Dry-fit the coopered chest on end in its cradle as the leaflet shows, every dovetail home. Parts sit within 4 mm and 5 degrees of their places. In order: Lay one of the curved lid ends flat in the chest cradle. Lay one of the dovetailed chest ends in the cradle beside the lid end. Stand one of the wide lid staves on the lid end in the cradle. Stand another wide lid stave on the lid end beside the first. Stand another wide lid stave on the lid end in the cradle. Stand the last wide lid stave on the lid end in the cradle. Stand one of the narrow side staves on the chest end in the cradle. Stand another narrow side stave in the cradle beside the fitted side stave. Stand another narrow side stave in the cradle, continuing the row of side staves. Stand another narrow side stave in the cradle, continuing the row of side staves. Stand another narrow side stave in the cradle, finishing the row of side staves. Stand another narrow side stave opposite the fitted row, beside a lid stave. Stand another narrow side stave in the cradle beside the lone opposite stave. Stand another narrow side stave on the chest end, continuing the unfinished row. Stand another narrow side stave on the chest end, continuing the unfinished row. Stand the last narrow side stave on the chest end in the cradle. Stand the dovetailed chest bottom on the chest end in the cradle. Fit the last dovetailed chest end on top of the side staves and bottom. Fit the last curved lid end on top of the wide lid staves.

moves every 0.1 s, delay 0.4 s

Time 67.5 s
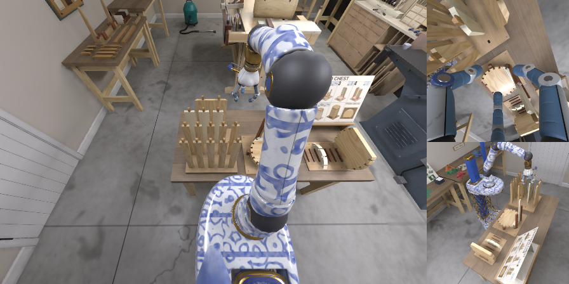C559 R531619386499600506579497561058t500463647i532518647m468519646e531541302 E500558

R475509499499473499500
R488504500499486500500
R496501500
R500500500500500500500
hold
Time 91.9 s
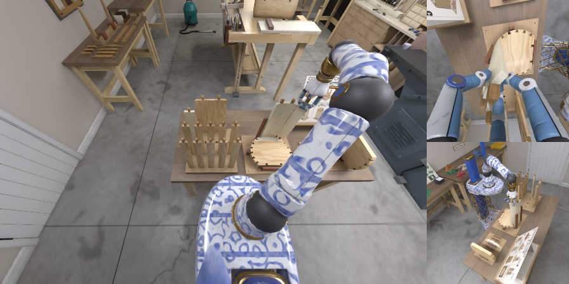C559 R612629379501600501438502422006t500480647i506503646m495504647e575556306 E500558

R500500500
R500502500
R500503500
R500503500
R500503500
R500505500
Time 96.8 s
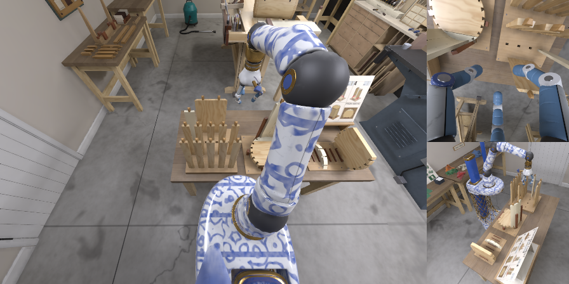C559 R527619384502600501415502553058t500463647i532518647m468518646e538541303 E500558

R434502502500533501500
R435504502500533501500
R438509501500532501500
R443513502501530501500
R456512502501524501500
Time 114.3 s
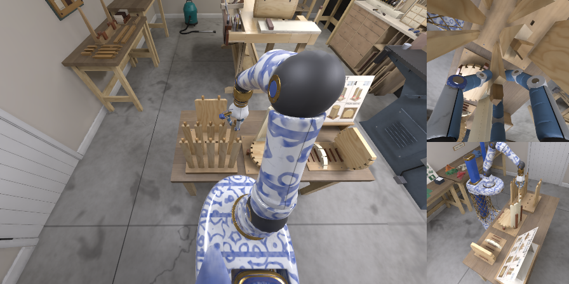C559 R527645363500600500501500600018t500480647i515509646m488508647e531537294 E500558

Ri496498500m505497500
Ri495498500
Ri495497500m503497499
Ri495497500
Rt500505498i495497497m507495496
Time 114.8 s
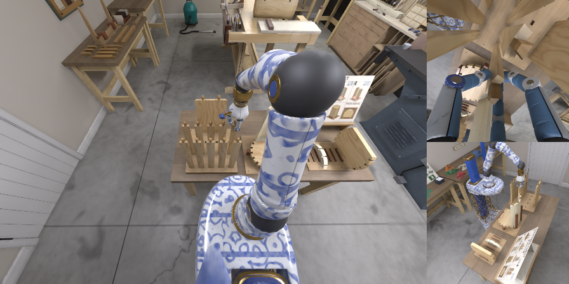C559 R527645363500600500501500600011t500478647i510505647m494505648e531537294 E500558

R500499500t500512495i488493491m515491490
R500496500t500518492i481489485m521487484
R500491500t500518492i480489485m522487483
R500487500
R500485500
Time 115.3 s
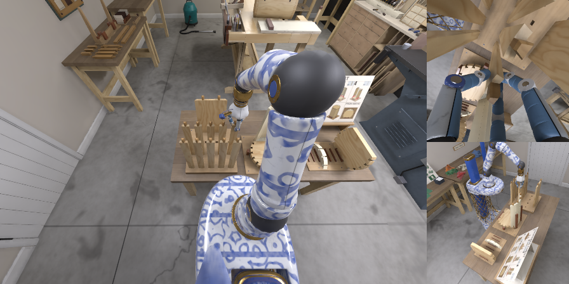C559 R527645362500600500501500600008t500478647i507504647m495503648e531537294 E500558

R500484500
R500483500
R500484499
R500486499
R500490500
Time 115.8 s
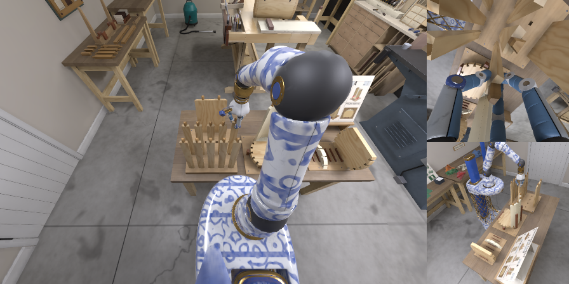C559 R527639363500600500501500600006t500480646i506503646m496503647e531536291 E500558

R500493501
hold
hold
hold
hold
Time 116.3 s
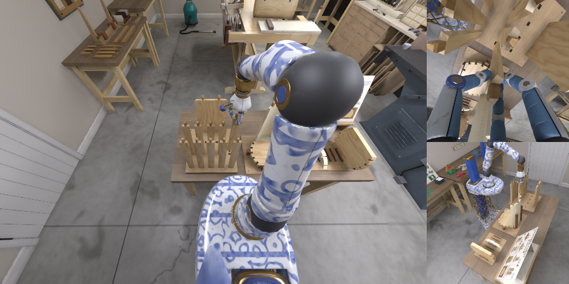C559 R527632363500600500501500600006t500480646i506503646m496503647e532535288 E500558

R503498499500498500500
R507496499500495500500
R512494499500489500500
R518492499500483500500
R527490498500476500500
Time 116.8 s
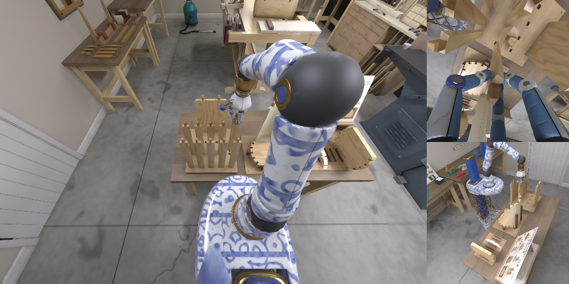C559 R528632362500600500500500600006t500480647i506503646m496503647e532535288 E500558

R536489498501470500500
R543490498501464500500
R548492498500460500500
R553494500500458500500
R556497501501458500500
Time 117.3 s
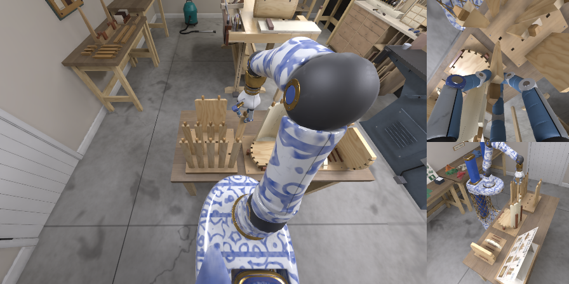C559 R539628361500600500466499594006t500480646i506503646m496503647e535534286 E500558

R558498502501459500500
R559499503501460499500
R560500504501461499500
R561500505501462499500
R561499506501464499500
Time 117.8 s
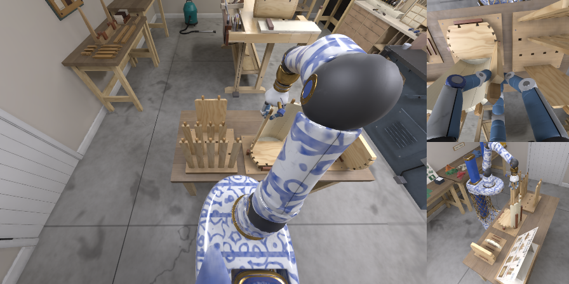C559 R567625361498600500411498546006t500480646i506503646m496503647e543535288 E500558

R559499508502465499500
R553500510502470499500
R546500511501475499500
R538500513501481499500
R530500513501486499500
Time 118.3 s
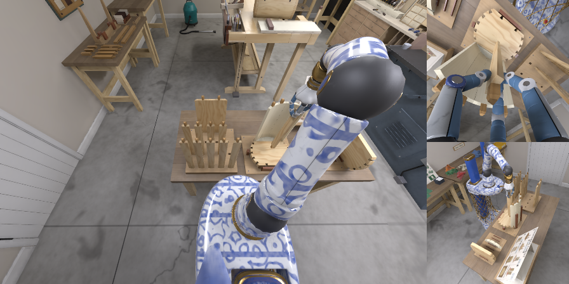C559 R599625363498600500402498481006t500480646i506503646m496503647e557541297 E500558

R521501512501492499500
R514501510
R508502508
R505503505
R502504502
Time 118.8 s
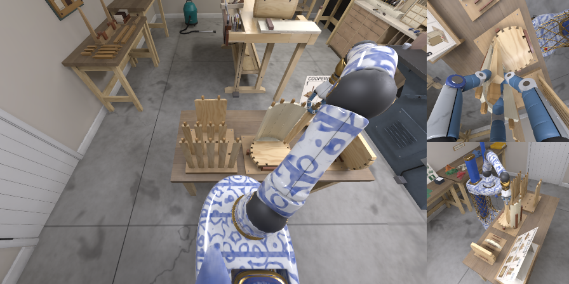C559 R618625368498600501413499451006t500480646i506503646m496503647e569551304 E500558

R501503501
R500502500
R500502500
hold
R500500500500499500500
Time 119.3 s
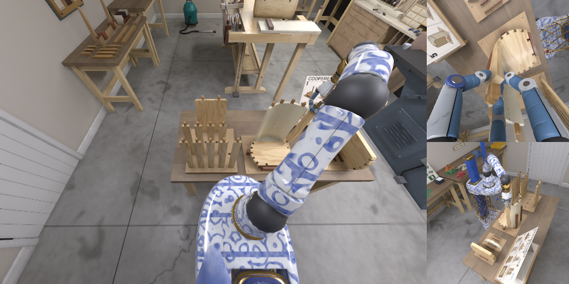C559 R621627371499600501413499451006t500480647i506503646m496503647e571554307 E500558

hold
R500499500500500500500
hold
R499500500
R499501499
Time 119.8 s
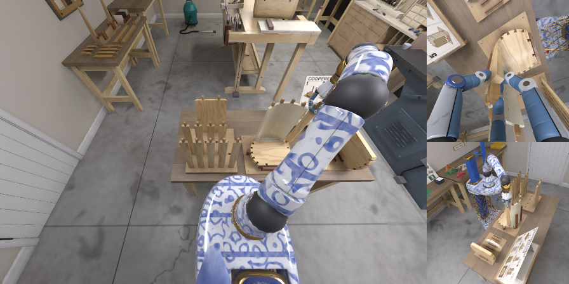C559 R621628371499600501413499450006t500480647i506503646m496503647e571554307 E500558

R498501499
R498501499
R498501500
R498502500
R499503500
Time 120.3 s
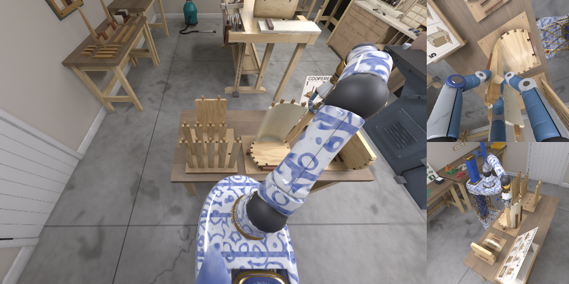C559 R621628371499600501413499451006t500480647i506503646m496503647e571554307 E500558

hold
R500501499
hold
R500500500
hold
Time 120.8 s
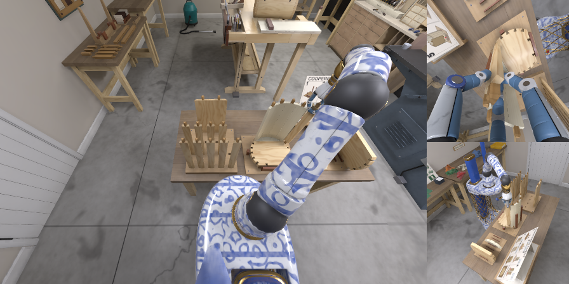C559 R620629371499600501413499450006t500480647i506503646m496503647e571554306 E500558

hold
hold
R500500500
R500501501
R501502501
R501502500
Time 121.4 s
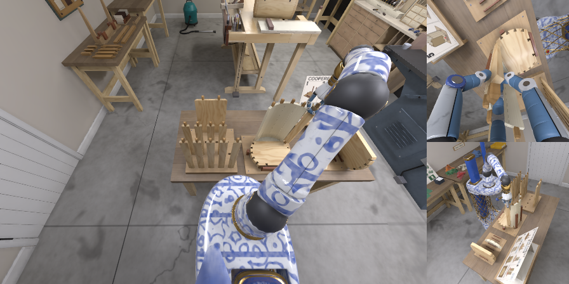C559 R620630371499600501413499450006t500480647i506503646m496503647e571554306 E500558

R500503500
R499504500
R500505500
R500506500
R499508500
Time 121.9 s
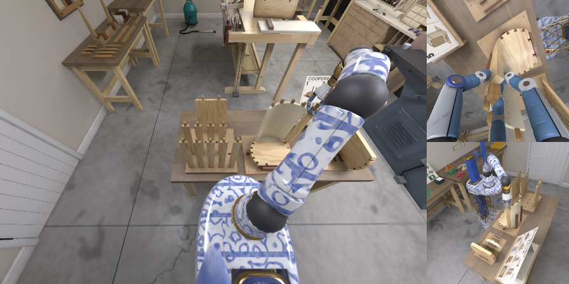C559 R620631371499600501413499451006t500480647i506503646m496503647e571554307 E500558

R498509500
R498511500
R498509500500501500500
R498508500
hold
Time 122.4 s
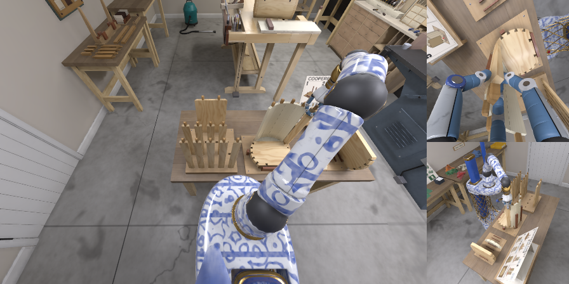C559 R620634371499600501413499450006t500480646i506503646m496503647e571554307 E500558

hold
Rm521487484
hold
Ri482490486
Rt500508495i491495492m510493491
Rt500494499i511507499m489505499
Rt500484500i524514501m474514500
Rt500483501i525514502m474514501
Rt500487501i519511502m478512501
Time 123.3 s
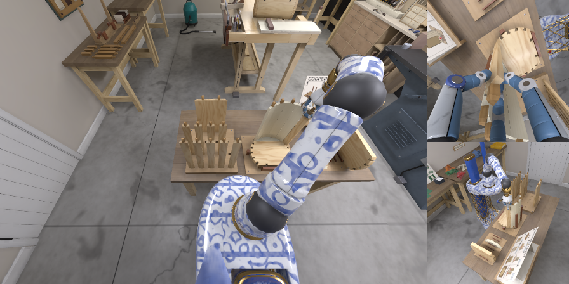C559 R619637371499600501413500451006t500480646i506503646m496504647e571555308 E500558

Rt500495500m490506500
Rt500499500i503502500m496502500
hold
hold
Rt500501500
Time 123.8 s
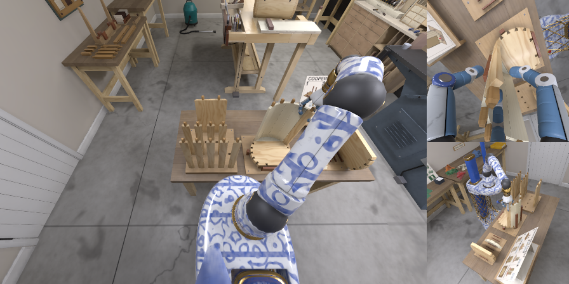C559 R619637371499600501413499451055t500463646i530517647m470517647e571555308 E500558

R500499500
R500497500
R500487500
R500474500
R498456499500501500500
R492447499500504500500
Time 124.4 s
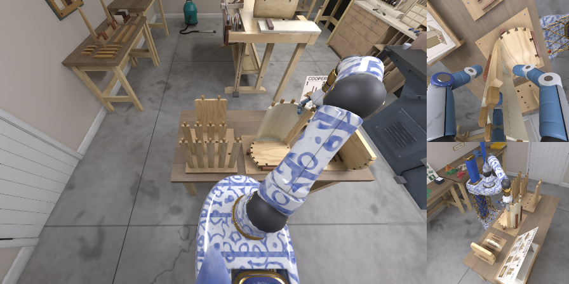C559 R619637371499600501413499451058t500463646i532518647m468518647e571555307 E500558

R468462497499517500500
R445485495499530501500
R432498493499537501500
R430502492499538501500
R431503493499539501500
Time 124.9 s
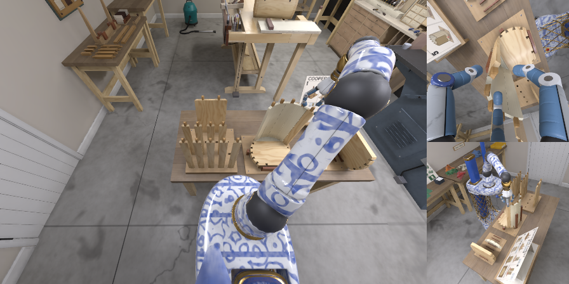C559 R613618371499600501408500461058t500463646i532518647m468518647e566549304 E500558

R430503493499539501500
R430502493499539501500
R431502493499539501500
R431503493499538501500
R431503493499538501500
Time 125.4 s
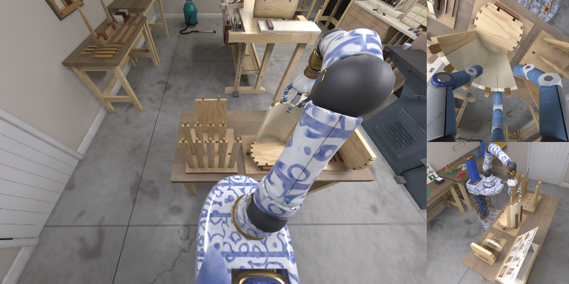C559 R582618368500600502402499522058t500463646i532518647m468518647e547537293 E500558

R431503493498539501500
R432504494499539501500
R434509494499538501500
R438513494499535501500
R452513495499528501500
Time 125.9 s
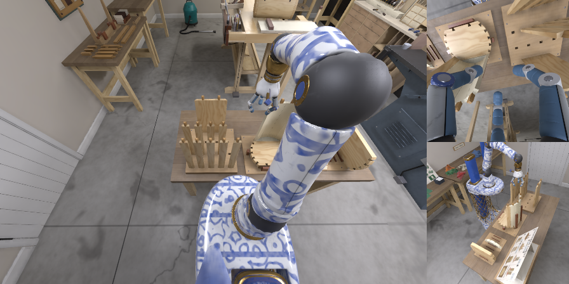C559 R541619365501600501445500584058t500463646i532518647m468518647e535534286 E500558

R467511497499520501500
R483506498500511501500
hold
hold
hold
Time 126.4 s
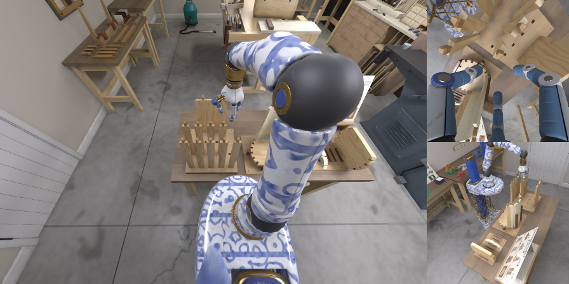C559 R515624363501600500495500600058t500463646i532518647m468518647e529535287 E500558

R501511501t500502500i497498500m502499500
R501524501t500504500i495497500m504497500
R501533501t500504500
R500536500t500504500i495497500m504498500
R500534500t500504500i495497500m504498500
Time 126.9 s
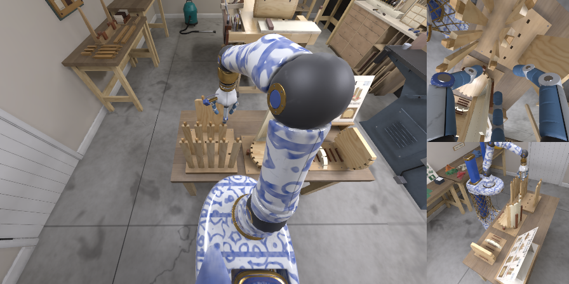C559 R512626363500600500501500600058t500463646i532518647m468518647e528535288 E500558

R500527501t500504500i495497500m504498500
R501515500t500504500i495497500m504498500
Rt500504500i495497500m504498500
Rt500504500i495497500m504498500
R500500500t500504500i495497500m504498500
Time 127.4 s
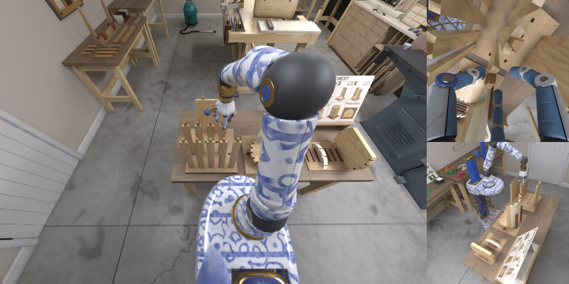C559 R512644363500600500501500600042t500470646i524514647m474515647e527538295 E500558

Rt500504500i495497500m504497500
Rt500504500i495497500m504497500
Rt500504500i495497500m504497500
Rt500504500i495497499m504498500
Rt500504500i495497499m504498500
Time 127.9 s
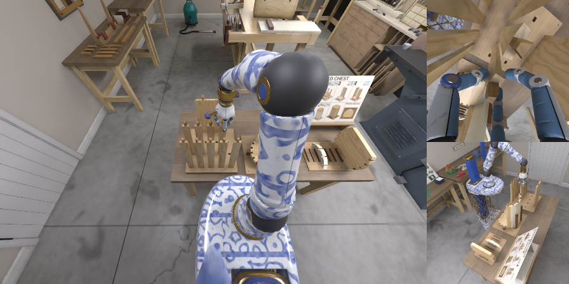C559 R512645363500600500501500600030t500475646i518510647m479512647e527538296 E500558

Rt500499500i495497500m505498500
Rm505498500
Ri495497500m505497500
Ri495496500m505497500
Ri495496499m505497500
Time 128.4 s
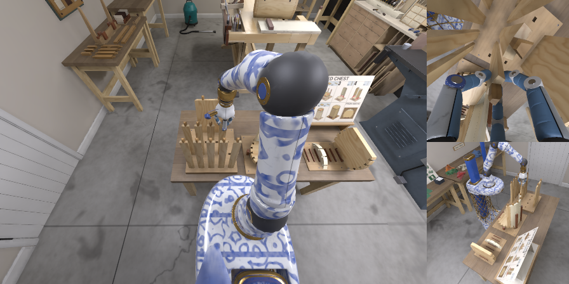C559 R512645363500600500501500600018t500480647i511507647m485509647e527538296 E500558

Ri496497499m505497500
Rm505497500
Rt500502500m502499499
Rt500508497i490494494m509495494
Rt500514494i482490488m516491488
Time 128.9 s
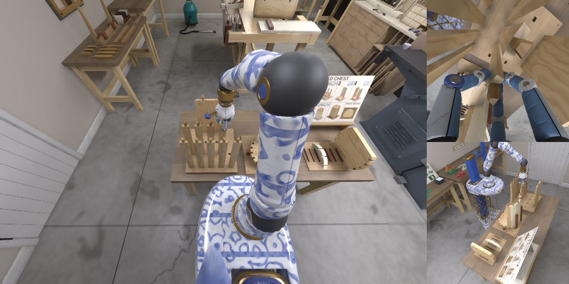C559 R512645363500600500501500600011t500477647i506504647m491505647e527538296 E500558

R500499500t500517492i478488484m520488485
R500495500i479488484m519489486
R500491500t500516493i479488484
R500487500
R500485500
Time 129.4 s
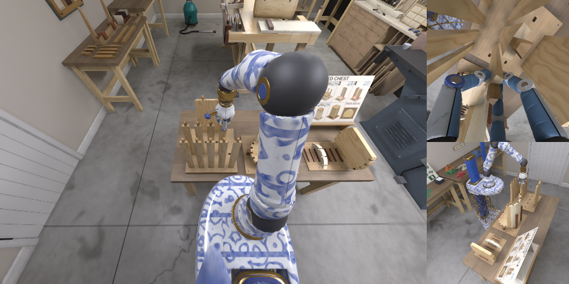C559 R512645363500600500501500600006t500479646i505502647m494503646e527538296 E500558

R500483500
R500483499
R500484500
R500486500
R500490500
